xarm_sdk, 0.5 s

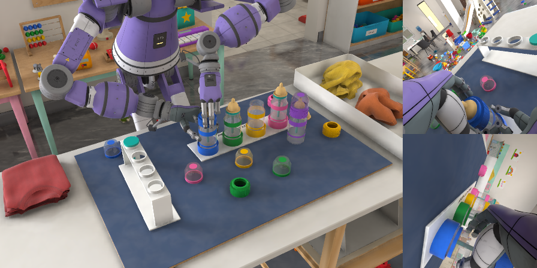R 454 -30 74, 95 17 -28, -18 98 0, 50, tips 16 14 125, 25 79 125, 7 79 125, -10 43 56. L 463 -29 145, -1 0 -100, -91 41 1, 68, tips 15 -5 125, 24 -88 125, 6 -89 126, -10 -40 66. Base. Camera 1401 -518 841, -73 36 -58, 47 88 -4
right.set_servo_cartesian([454.0, -30.2, 73.9, 179.4, 73.9, -170.3])
right.set_gripper_position(444)
right.move_thumb(15.7, 14.0, 124.6)
right.move_index(24.5, 79.0, 125.4)
right.move_middle(6.6, 79.2, 125.3)
right.move_ring(-9.9, 42.9, 55.8)
left.set_servo_cartesian([462.6, -29.5, 145.3, 179.2, -0.2, -114.5])
left.set_gripper_position(603)
left.move_thumb(14.6, -5.3, 124.7)
left.move_index(23.8, -88.0, 125.2)
left.move_middle(6.0, -88.7, 125.6)
left.move_ring(-10.0, -40.2, 65.9)
base.move(0.0, 0.0, 0.0)

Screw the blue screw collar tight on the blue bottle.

right.set_servo_cartesian([454.4, -30.4, 73.7, 179.1, 73.8, -170.6])
right.set_gripper_position(309)
right.move_thumb(19.6, 55.1, 111.5)
right.move_index(22.5, 57.8, 121.3)
right.move_middle(5.6, 58.4, 119.3)
right.move_ring(-9.9, 42.5, 56.5)
left.set_servo_cartesian([463.3, -28.9, 145.8, 179.5, 0.0, -59.2])
left.set_gripper_position(602)
left.move_thumb(14.5, -4.8, 124.7)
left.move_index(23.8, -87.9, 125.1)
left.move_middle(6.0, -88.5, 125.6)
left.move_ring(-10.0, -40.2, 66.0)
